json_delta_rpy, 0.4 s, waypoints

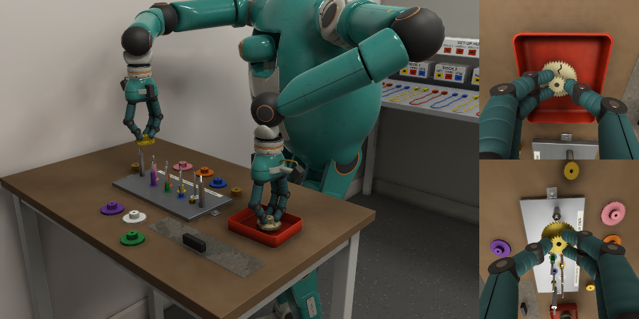R 494 44 138, -1 0 -100, -91 -41 1, 11, tips 0 -17 146, 12 11 146, -12 11 147. L 320 415 36, -1 1 -100, 91 41 -1, 10, tips 0 14 146, 12 -14 146, -12 -13 147. Base. Camera 741 1223 506, -38 -86 -35, -92 40 0

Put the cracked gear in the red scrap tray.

{"right": {"position": {"x": -0.2, "y": 0.7, "z": -0.4}, "rotation": {"roll": 0.0, "pitch": 0.2, "yaw": 0.5}, "grip": 0.00, "thumb": {"thumb_x": 0.0, "thumb_y": 7.5, "thumb_z": -2.4}, "index": {"index_x": 0.0, "index_y": -8.3, "index_z": -3.4}, "middle": {"middle_x": 0.0, "middle_y": -3.9, "middle_z": -1.3}}, "left": {"position": {"x": 0.4, "y": 0.4, "z": -9.5}, "rotation": {"roll": -0.5, "pitch": 0.1, "yaw": 0.1}, "grip": 0.00, "thumb": {"thumb_x": 0.0, "thumb_y": -8.6, "thumb_z": -2.9}, "index": {"index_x": 0.0, "index_y": 6.7, "index_z": -2.1}, "middle": {"middle_x": 0.0, "middle_y": 6.5, "middle_z": -2.1}}}
